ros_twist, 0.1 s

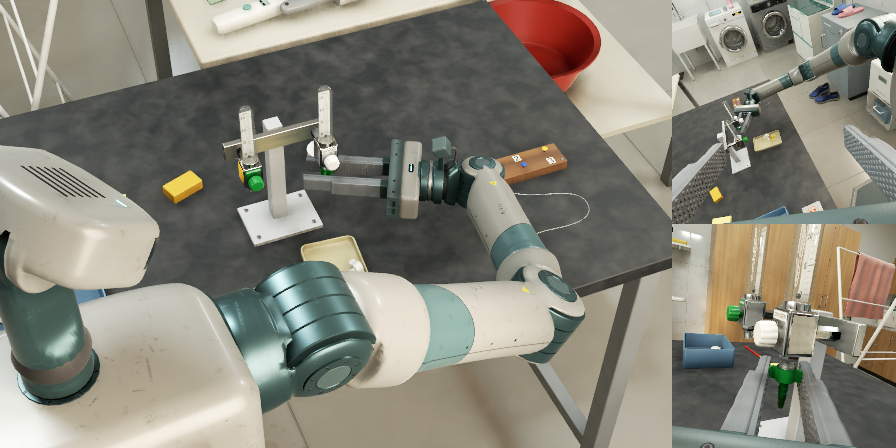R 591 -473 139, 51 86 1, 86 -51 1, 29. L 468 61 584, -21 -83 -51, -95 31 -11, 128. Camera -565 27 1329, 63 -29 -72, -43 -90 -1

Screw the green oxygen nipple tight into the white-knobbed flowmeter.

right_twist: {linear: {x: -0.004, y: 0.000, z: -0.001}, angular: {x: -0.01, y: 0.00, z: 0.18}}
right_gripper: {position: 0.000}
left_twist: {linear: {x: 0.000, y: -0.004, z: 0.000}, angular: {x: 0.00, y: 0.00, z: 0.00}}
left_gripper: {position: 0.128}
